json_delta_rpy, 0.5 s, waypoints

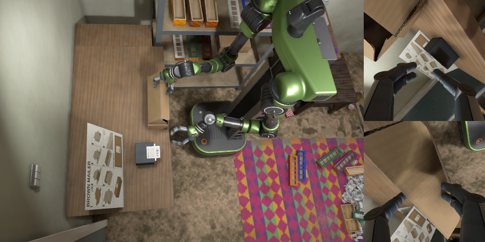R 544 -41 957, 28 20 -94, -90 40 -18, 65, tips 0 -41 146, 12 41 147, -12 42 147. L 491 249 909, 98 13 -13, -18 80 -58, 32, tips 0 26 146, 12 -24 147, -12 -24 146. Base. Camera 670 624 2367, -15 -30 -94, -99 9 13

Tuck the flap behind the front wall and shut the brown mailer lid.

{"right": {"position": {"x": -0.3, "y": -2.1, "z": -18.2}, "rotation": {"roll": -0.9, "pitch": -18.9, "yaw": 0.3}, "grip": 0.33, "thumb": {"thumb_x": 0.0, "thumb_y": 5.9, "thumb_z": -1.0}, "index": {"index_x": 0.0, "index_y": -6.4, "index_z": -0.6}, "middle": {"middle_x": 0.0, "middle_y": -9.0, "middle_z": -1.0}}, "left": {"position": {"x": 30.7, "y": 54.6, "z": -10.1}, "rotation": {"roll": -37.6, "pitch": 8.2, "yaw": 2.8}, "thumb": {"thumb_x": 0.0, "thumb_y": -0.1, "thumb_z": 0.0}, "index": {"index_x": 0.0, "index_y": -0.3, "index_z": -0.3}, "middle": {"middle_x": 0.0, "middle_y": 0.4, "middle_z": -0.1}}, "base": {"forward": 0.2, "left": 0.0, "turn_left": 0.0}}
